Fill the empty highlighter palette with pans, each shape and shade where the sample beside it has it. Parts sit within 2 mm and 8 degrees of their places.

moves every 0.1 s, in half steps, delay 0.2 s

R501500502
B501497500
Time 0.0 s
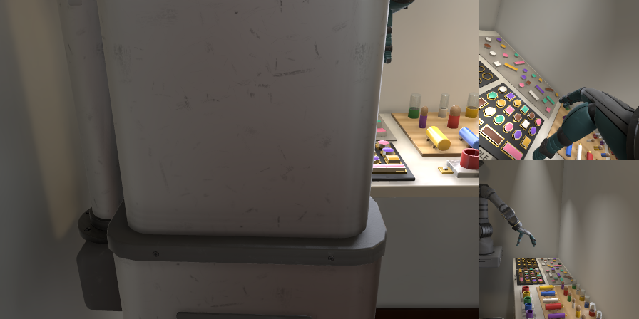C524 R561546471500600500507500600080t513490603i518589604m503590605e504468403

B504488500
B508475500
B511462500
B514452500
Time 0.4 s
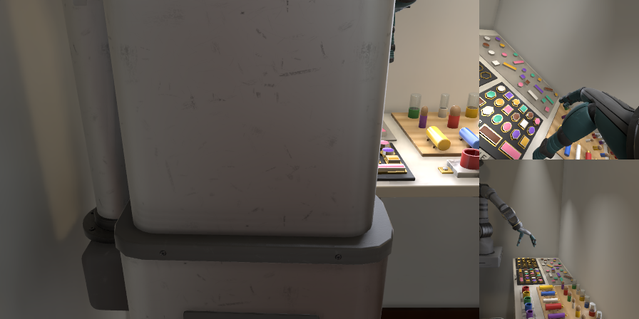C524 R564546471500600500507500600080t513490603i518589604m503590605e506468403

B516445500
B518440500
B519438500
B519438500
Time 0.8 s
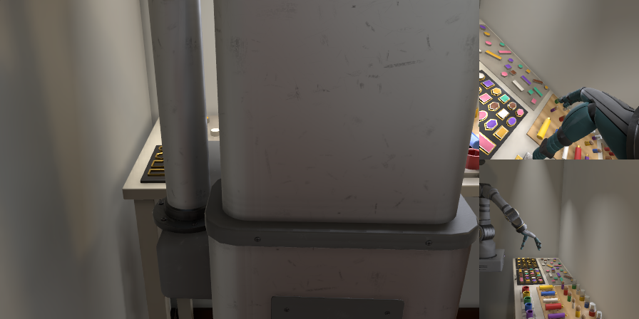C524 R585546476500600500507500600080t513490603i518589604m503590605e525468408

B518441500
B516447500
B513455500
B510465500
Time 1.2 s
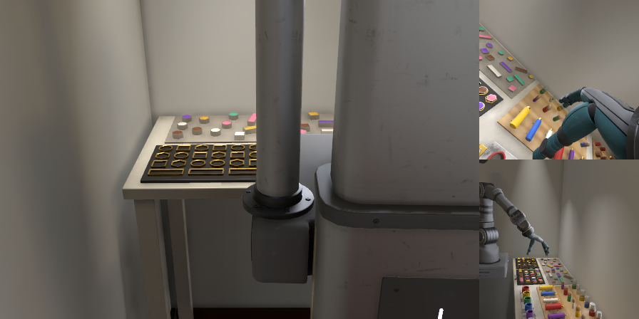C524 R612547482500600500507500600080t513490603i518589604m503590605e551468414

B507477500
B503490500
hold
hold
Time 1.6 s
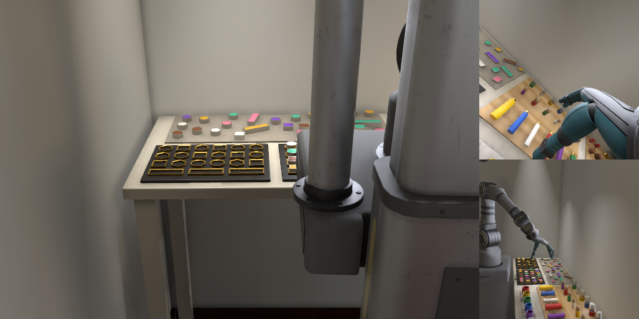C524 R625547485500600500507500600080t513490603i518589604m503590605e567468417

R495500503500498500500t500505501i500495501m500495500 B500500500
R487500505500492500500t500510501i500490501m500489500
R462500514500482500500t500511501i500488501m500488500
R438500521500470500500t500513500i500488500m500488500
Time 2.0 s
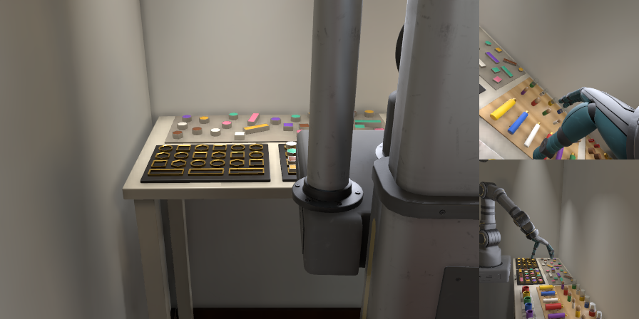C524 R624547485500600500507500600080t513492604i518586605m503587605e568468417

R414502528500460500500t500512500i500489500m500488500
R401506533500452500500t500511500i500489500m500488500
R393514536500450500500t500512500i500489500m500488500
R391524535500448500500t500506500i500497500m500499500
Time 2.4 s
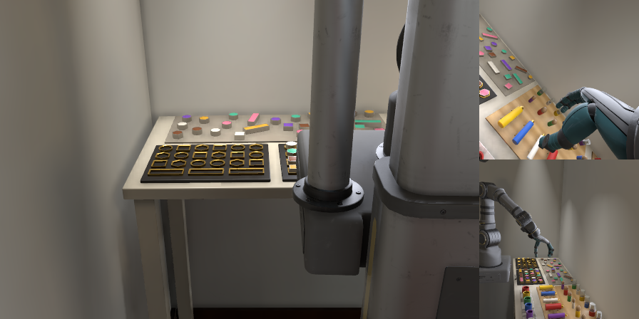C524 R615547488500600500491500600052t513507605i518571606m503572605e566468416

R391534535498448501500t501520496i500489498m500495498
R391544535498448501500t500501500i500497500m500497500
R389556536499448503500t500507499i500493499m500495499
R389562536501448502500t500494502i500502501m500498501
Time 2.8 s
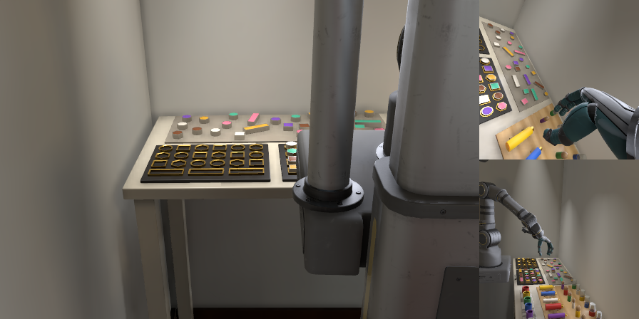C524 R598550494501600500463500593029t513521604i518561605m503565605e566469416

R389570536501446502500
R391574535500448500500t500496501
R391578535500448500500t500498500
R391578535500448500500
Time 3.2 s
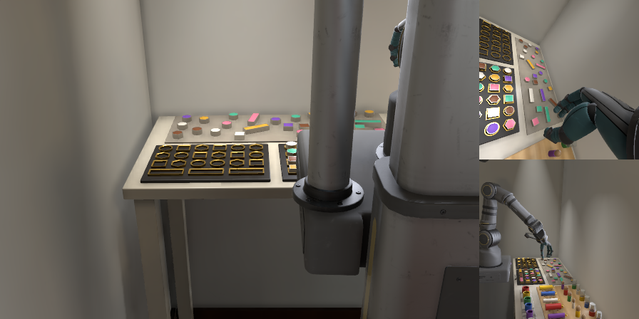C524 R580560499500600500438500579031t513518605i518561606m503562605e569469422

R391578535501448502500
R391578535501448502500
R391576535501448502500
R389572536501448502500
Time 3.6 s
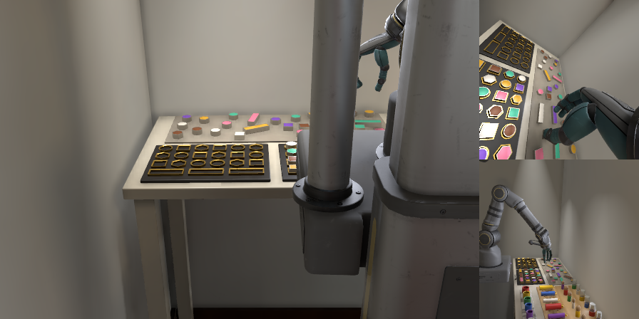C524 R563573505501600499419501558032t513517605i518561606m503562605e574471435

R389566536501448502500
R392558534501450502500
R405550529500456500500
R421540524502462499500
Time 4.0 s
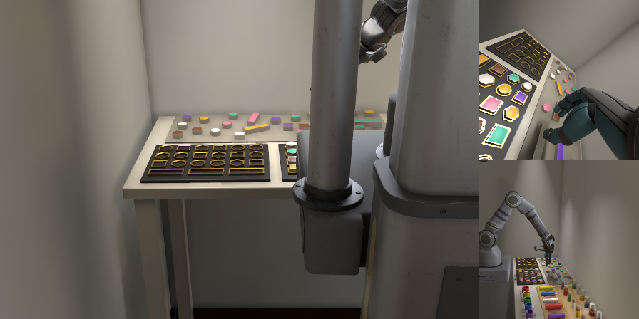C524 R545584510500600499406500533032t513517605i518561606m503562605e575478451

R446528516502474499500
R468518510
R487508505501494502500
hold
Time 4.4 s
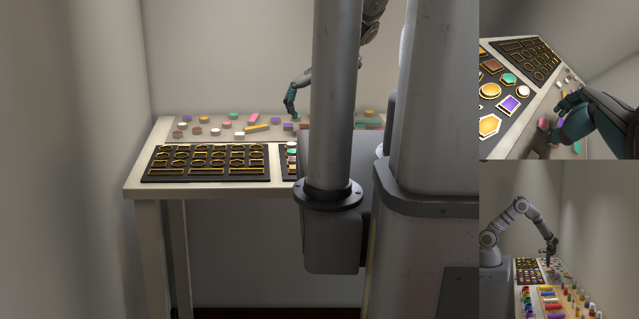C524 R533590514501600500401501513032t513517605i518561606m503562605e573485462

R500500500
hold
hold
hold
hold
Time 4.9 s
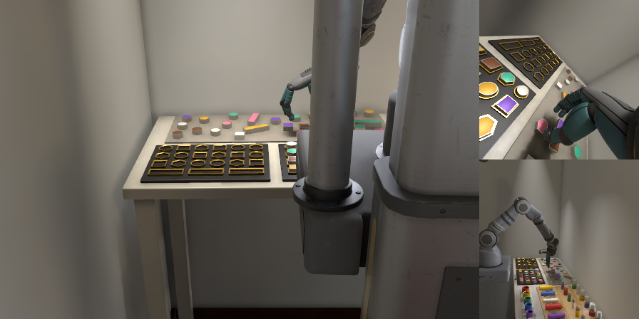C524 R532591514500600500401500512032t513517605i518561606m503562605e572487463

hold
R503498501
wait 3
R502500499
R501504497500498500500
R501516497
R502528499
R500538500
R501542502t500504500i500496500m500497500
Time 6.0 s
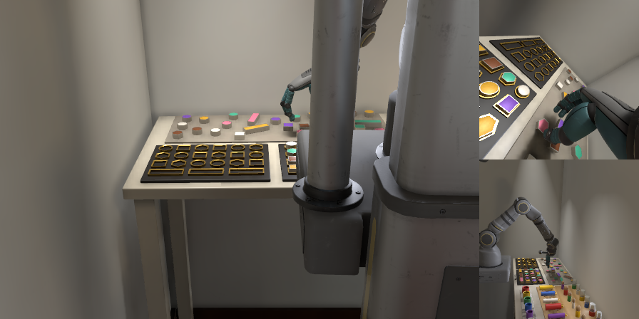C524 R532592514500600500401500511032t513517605i518561606m503562605e573487463

R501536502t500506500i500494500m500495500
R503526501i500493500m500495500
R502516499t500505500i500493500m500495500
Rt500505500i500493500m500495500
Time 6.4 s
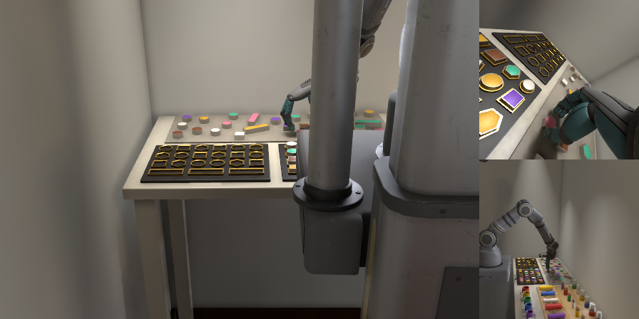C524 R532598514500600500401500511027t513519605i518559606m504560605e574490467

Rt500500499i500498500m500495500
Rt500501500i500497499m500499500
Rt500506498i500494498m500499499
Rt501511498i500492498m500499499
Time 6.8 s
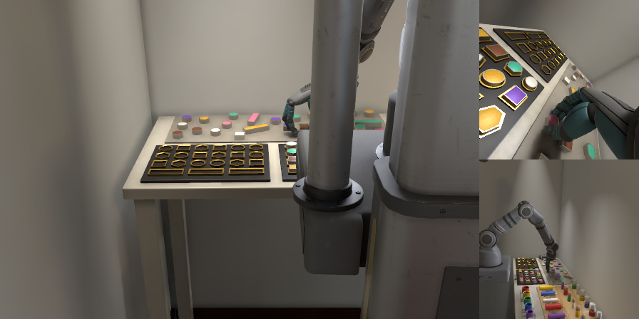C524 R532600514500600500401500511020t513522605i518554606m503554606e574492468

R502498499
R500488500m500498499
R499474498
R489458493
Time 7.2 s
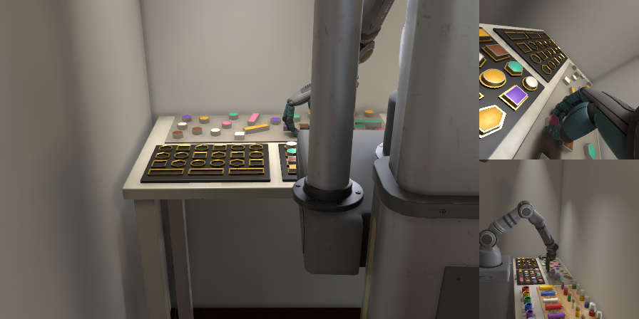C524 R532600514500600500401500511018t512522605i518553606m503554605e574492468

R475450482500498500500
R446458465500496500500
R421472445500494500500
R399490432500494500500
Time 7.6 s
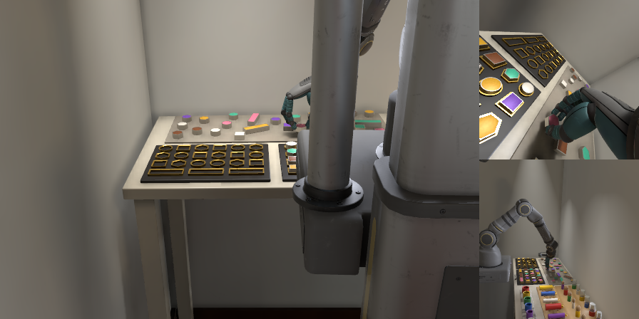C524 R531595513500600500401500511018t512523605i519553606m503554605e573488465

R393502426500492500500
R402512433
R420514443498494501500
R446514460
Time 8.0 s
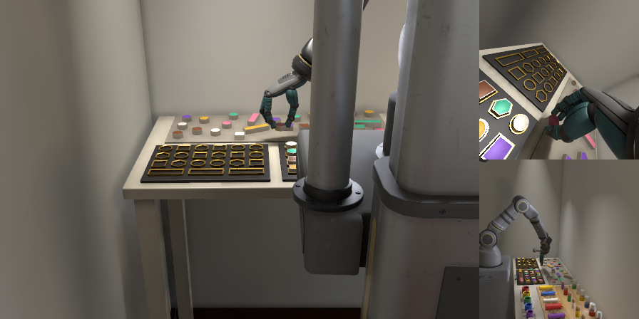C524 R517592503500600500400500508018t512523605i519553606m503554605e568485461

R467512476
hold
hold
hold
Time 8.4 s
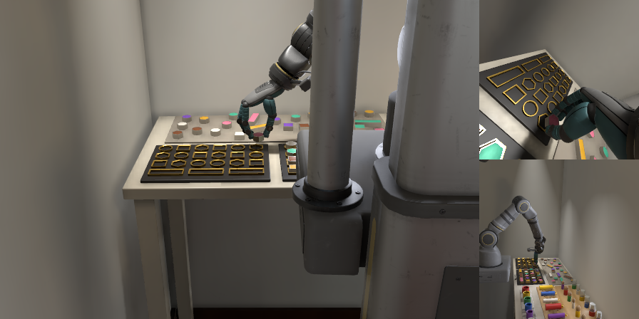C524 R506594496500600500400500505018t512523605i519553606m503554605e565486462

hold
hold
R501502502500508500500t502509498
R501506502500514500500
R501512502t503509498i499492498
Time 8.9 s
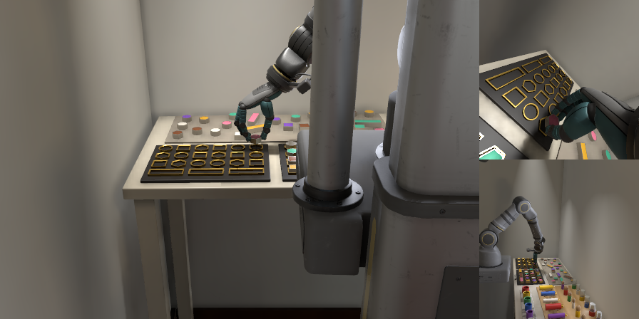C524 R505595495500600500400500505018t512523605i519553606m503554605e565486463

R501516502t502507498i499494498m500499500
R501516502t500502500i500498500
R501514502t499500500i500501500m500501500
Rt499499500i500501500m500502500
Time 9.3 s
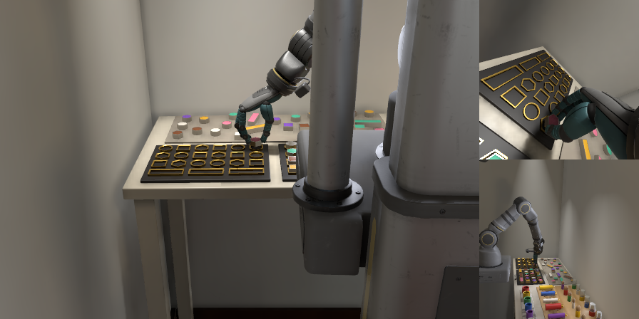C524 R505597495500600500401500511019t513522605i518554606m503554605e566487464

Rt500498500i500502500m500503500
Rt500498500i500503500m500503500
Rt500496500i500504500m500504500
Rm500502500
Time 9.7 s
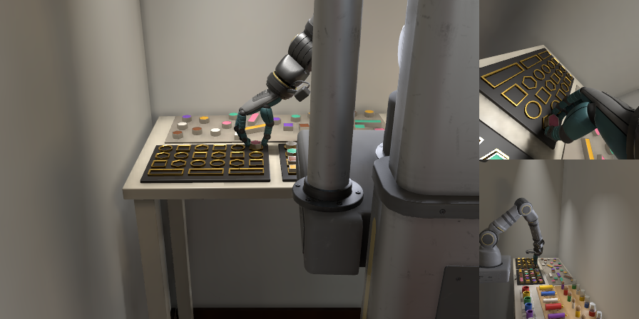C524 R505598495500600500401500511023t513520605i519555606m503556605e567488465

hold
Rt500501500i500503499
R500498500i499501499
R500488500
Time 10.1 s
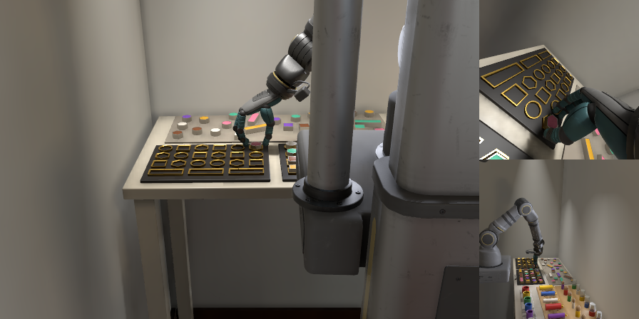C524 R505598495500600500401500511029t512517605i519559606m503559605e567488465

R504476500
R516464504
R533458513t500498500i500502500m500503500
R564464525
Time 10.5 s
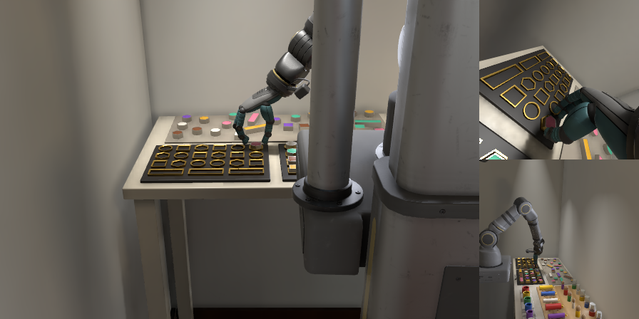C524 R506596495500600500401500511028t513519605i518560605m503559605e566487464

R592474536
R613486544500502500500
R625494549
R630498550e535504500
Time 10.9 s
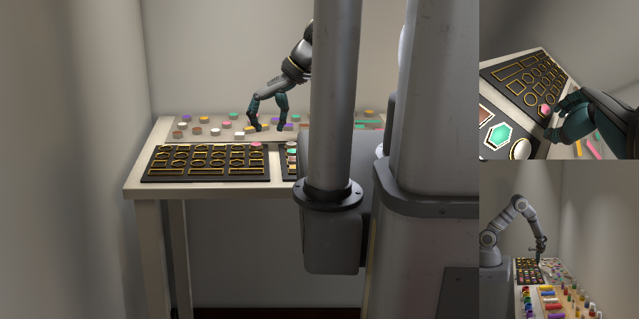C524 R515591499500600500401500511032t512517605i518562605m503562605e568483460

R632500549
R632500549
R630500550
R630500550
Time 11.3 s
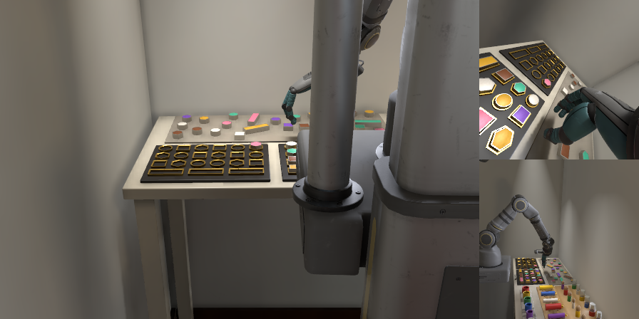C524 R535591507500600500401500512032t512517605i518562605m503562605e574484459

R627500550
R617502544
R600504538
R571508525
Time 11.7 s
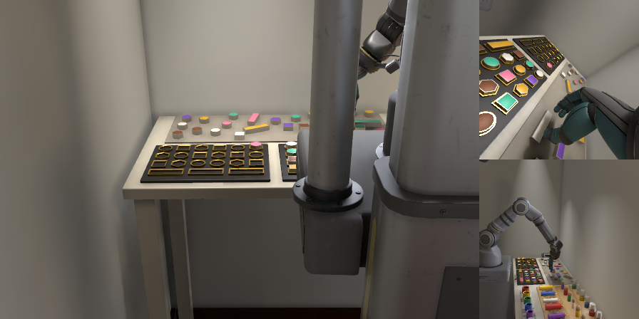C524 R555591516500600500401500512032t512517605i518562605m503562605e581487462

R542508517
R521508508
R509506504502500499500
hold
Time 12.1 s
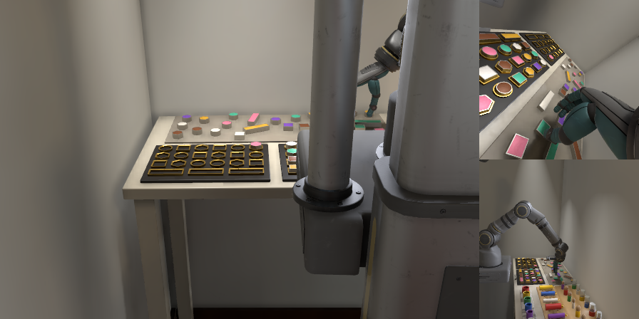C524 R566592520500600500401500512032t512517605i518562605m503562605e585491464

hold
hold
R498500501
R499510498500498500500
R499524498
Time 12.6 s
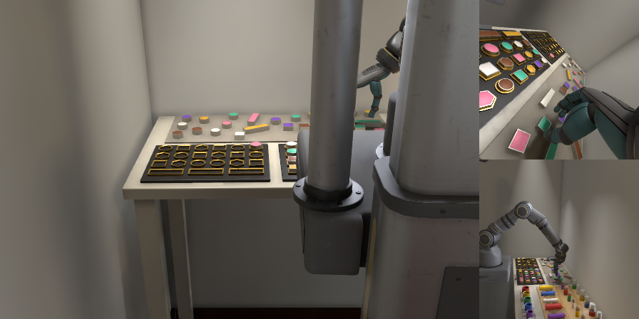C524 R567593520500600500401500512032t512517605i518562605m503562605e586491464

R499534498
R500538500t500505500i500497500m500497500
R500530500t500507500i500495500m500495500
R500522500t500507500i500495500
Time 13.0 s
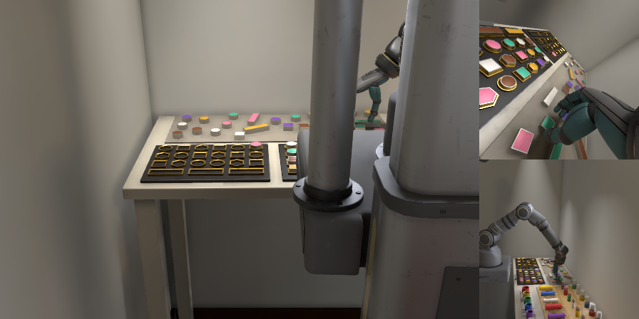C524 R567596520500600500401500511032t512517605i518562605m503562605e586493465

R500512500t500506500i500494500m500495500
Rt500506500i500494500m500495500
Rt500501499i500499500m500497500
R502502499t501506498i500497499m500499499
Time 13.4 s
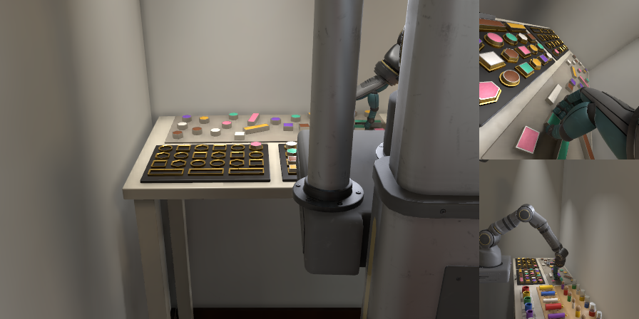C524 R566600520500600500401500511020t512523605i518556606m503557605e587495467

Rt501510497i500495498m500499499
Rt501513497i500493498m500498499
R502498499t501512497m500497499
R500488500
R497476499
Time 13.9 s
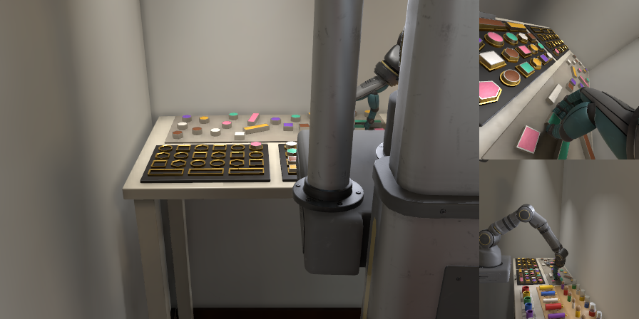C524 R566600520500600500401500511018t512525605i518556605m503556605e587495467

R486460497500498500500
R466452490
R432456480
R401468471500496500500
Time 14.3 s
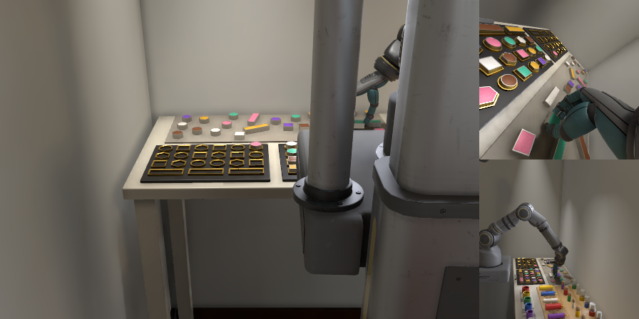C524 R566596520500600501401500511018t512525605i518556605m503556605e587494466

R375484463e449468484
R360492458498494501500
R352496455
R352498455498494501500
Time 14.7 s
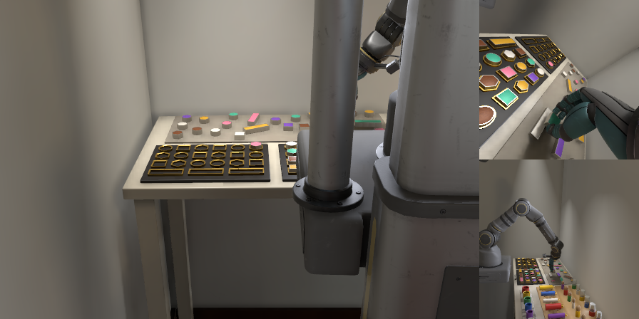C524 R550591515500600501400500509018t512525605i518556605m503556605e581488463

R352498455
R354500454500494500500
R352500455
R351500454500496500500
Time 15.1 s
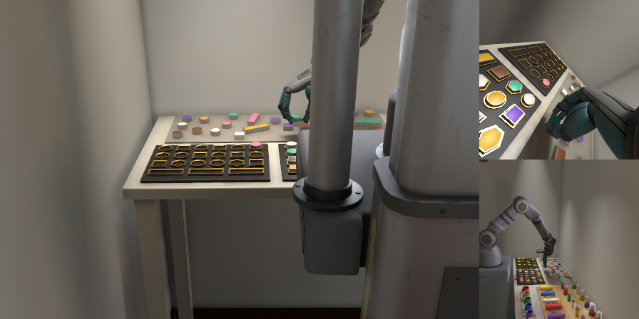C524 R527591508500600500400500506018t512525605i518556605m503556605e573485462

R352498455501496502500
R357498455501496502500
R374502461501496502500
R394506468
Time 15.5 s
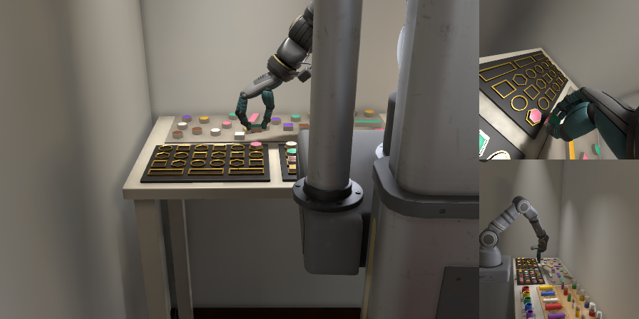C524 R504591501501600500400501504018t512525605i518556605m503556605e564486462

R428510478498496501500
R458512488
R483514494
R495514499501500502500
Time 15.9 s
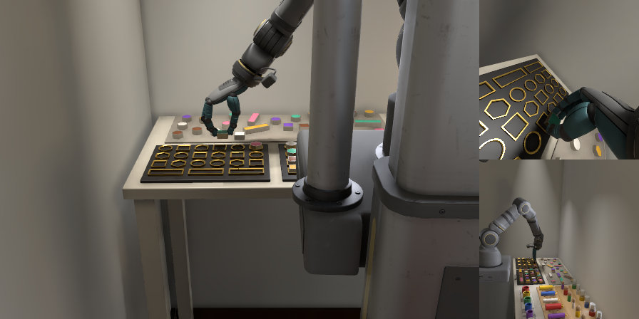C524 R488593496501600500400501502018t512525605i518556605m503556605e555488463

R500510500
hold
R503502501
hold
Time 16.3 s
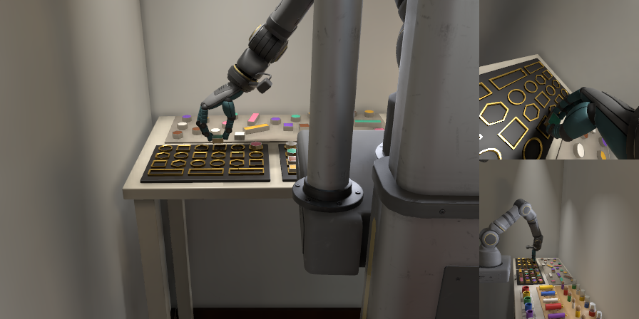C524 R486595495500600500400500501018t512525605i518556605m503556605e554490465

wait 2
R504502502500502500500
R504506502500504500500
R504512502
R503516501t501508498i499494498
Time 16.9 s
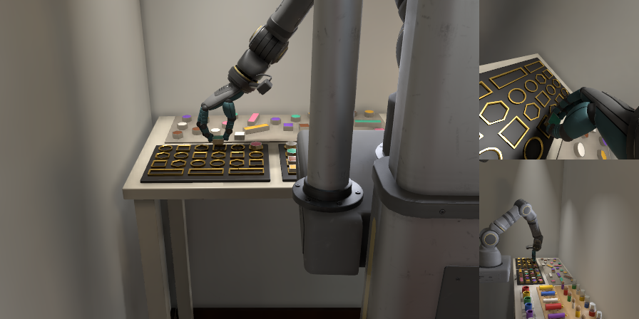C524 R486595495500600500400500502018t512525605i518556605m503556605e554490465

R503518501t500503500i500498500m500499500
R503514501t500499500i500501500m500501500
Rt500499500i500502500m500502500
R500504500t500498500i500502500m500502500
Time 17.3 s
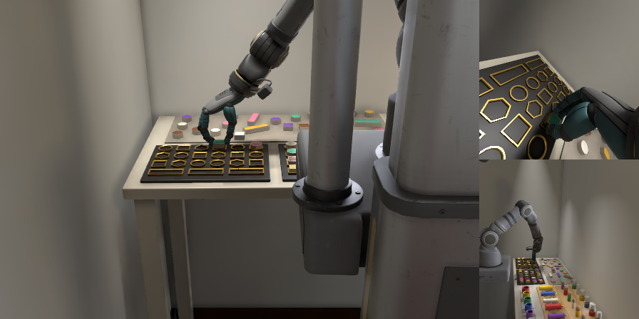C524 R486598496500600500400500503020t512524605i518556606m503557605e555492467

Rt500498500i500503500m500503500
Rt500497500
Rm500501500
Rt500498500
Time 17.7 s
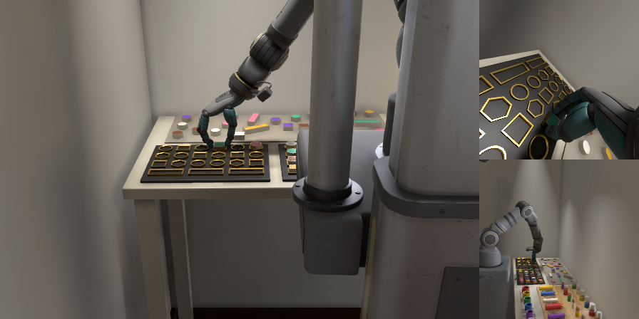C524 R486599496500600500400500503024t512522605i518559606m503559605e555493468

R503498501
R503488501i500499500
R502476503e491482482
R499462514500504500500
R496456533500510500500t501498500i500501500m500501500
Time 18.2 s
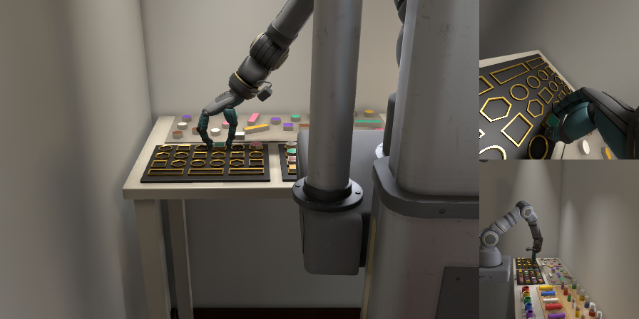C524 R486598496500600500400500503027t512520605i518560606m503560605e555493467

R493462567500522500500t501497500i500503500m500502500
R489474595500530500500
R487488608500534500500
R487498603500532500500
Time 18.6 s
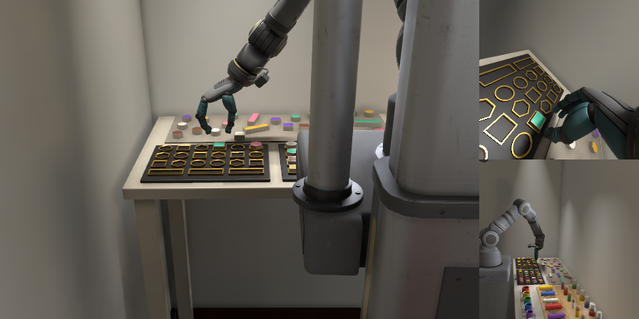C524 R486592502500600500400500510030t513518605i518561606m503561605e552490464

R491502578500524500500
R495506550500516500500
R498506524
hold
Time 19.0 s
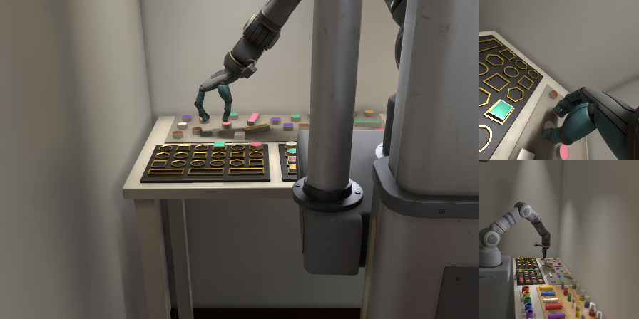C524 R483592517500600499403501525032t513517605i518562606m503562605e547494466

R500502504
hold
hold
hold
R502510499
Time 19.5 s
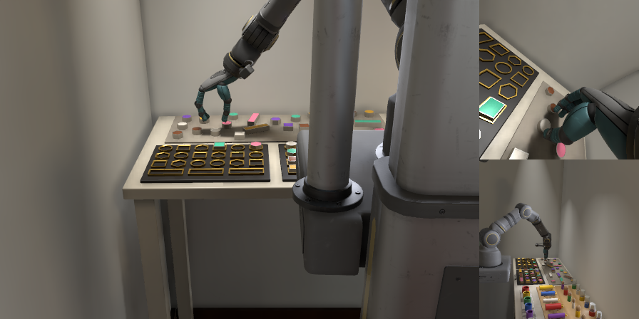C524 R483593519500600499404501528032t513517605i518562606m503562605e546496467

R502524499
R502534499
R500538500t500505500i500496500m500497500
R501530502t500507500i500494500m500495500
R503522501t500507500i500494500m500495500
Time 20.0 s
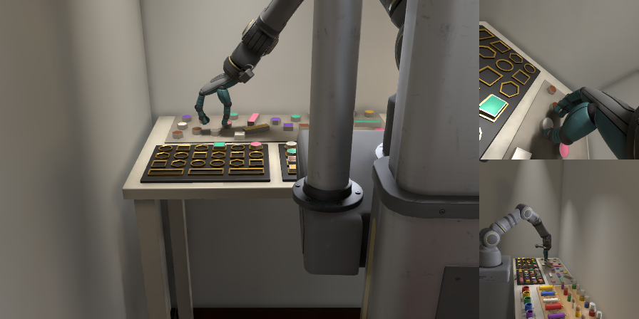C524 R483596519500600499404501528032t513517605i518562606m503562605e546497468

R503512501t500506500i500494500m500495500
Rt500505500i500494500m500495500
Rt500501500i500499500m500495500
Rt500504499i499497499m500499500
